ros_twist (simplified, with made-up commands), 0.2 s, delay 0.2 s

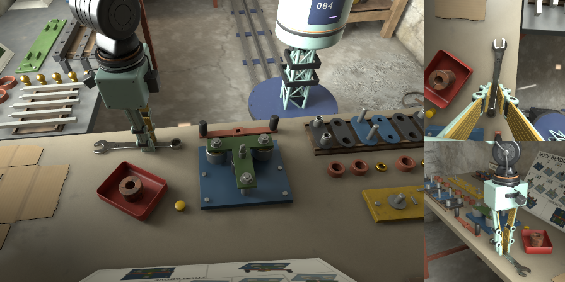R 697 -632 24, -1 -1 -100, -100 7 0, 18. Camera 1179 -469 562, -65 0 -76, 6 100 -5

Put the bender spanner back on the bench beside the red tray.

twist: {linear: {x: 0.000, y: -0.002, z: -0.001}, angular: {x: -0.02, y: -0.03, z: 0.01}}
gripper: {position: 0.034}
